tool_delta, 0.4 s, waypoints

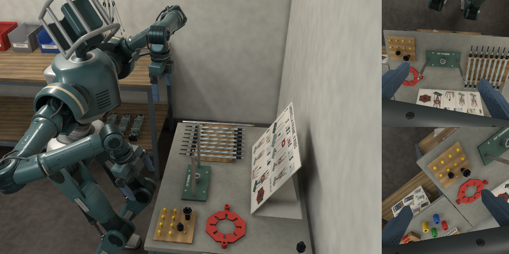R -175 868 924, 31 95 10, 45 -24 86, 110. L -116 706 1234, 0 100 0, 30 0 96, 110. Base. Camera 1149, -1 58 82, 100 2 0

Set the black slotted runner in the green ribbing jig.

R475597571513482451500 L499501500500500499500 B500500500
